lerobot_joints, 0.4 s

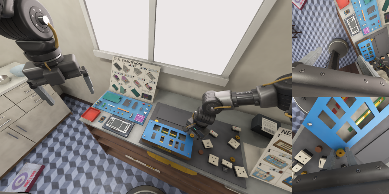R joints 88 32 -124 106 -56 -11 -146, 457 -251 876, 0 0 -100, 79 61 0, 31. L joints 145 39 -115 131 -71 39 -152, 380 259 1267, 0 0 -100, 48 -88 0, 110. Torso joints 839. Base. Camera 130 5 1536, 69 4 -72, 6 -100 0
{"right_j1.pos": 87.7, "right_j2.pos": 31.5, "right_j3.pos": -124.3, "right_j4.pos": 105.9, "right_j5.pos": -56.0, "right_j6.pos": -11.1, "right_j7.pos": -146.0, "right_grip.pos": 28, "left_j1.pos": 145.2, "left_j2.pos": 39.2, "left_j3.pos": -114.8, "left_j4.pos": 131.3, "left_j5.pos": -71.5, "left_j6.pos": 39.3, "left_j7.pos": -152.2, "left_grip.pos": 100, "t1.pos": 839.4, "forward.pos": 0.0, "left.pos": 0.0, "turn_left.pos": 0.0}

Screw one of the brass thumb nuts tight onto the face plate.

{"right_j1.pos": 88.5, "right_j2.pos": 31.1, "right_j3.pos": -125.7, "right_j4.pos": 106.0, "right_j5.pos": -54.9, "right_j6.pos": -10.8, "right_j7.pos": -159.3, "right_grip.pos": 13, "left_j1.pos": 145.2, "left_j2.pos": 39.2, "left_j3.pos": -114.8, "left_j4.pos": 131.3, "left_j5.pos": -71.5, "left_j6.pos": 39.2, "left_j7.pos": -152.3, "left_grip.pos": 100, "t1.pos": 839.4, "forward.pos": 0.0, "left.pos": 0.0, "turn_left.pos": 0.0}
